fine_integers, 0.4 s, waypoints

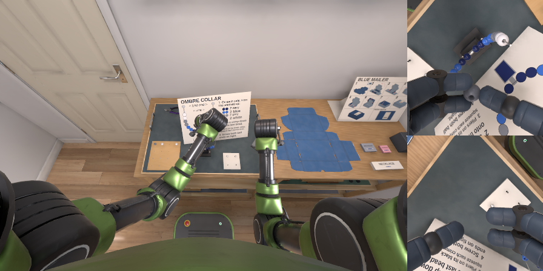R 480 -274 1028, -1 0 -100, -74 67 0, 20, tips 0 -19 129, 12 18 131, -12 18 131. L 530 7 1014, 0 1 -100, 75 67 1, 5, tips 0 12 128, 12 -11 130, -12 -10 130. Base. Camera 100 0 1769, 50 1 -87, 1 -100 0
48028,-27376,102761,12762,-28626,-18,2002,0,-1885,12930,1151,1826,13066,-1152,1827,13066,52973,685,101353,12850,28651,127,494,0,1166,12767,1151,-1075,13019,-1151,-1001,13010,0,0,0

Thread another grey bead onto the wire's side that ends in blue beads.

48002,-27382,102747,12764,-28629,-23,1973,0,-1906,12939,1151,1815,13092,-1151,1815,13092,52862,-6338,100144,12879,28725,-47,0,0,899,12622,1151,-789,12864,-1152,-797,12927,-20,-6,0
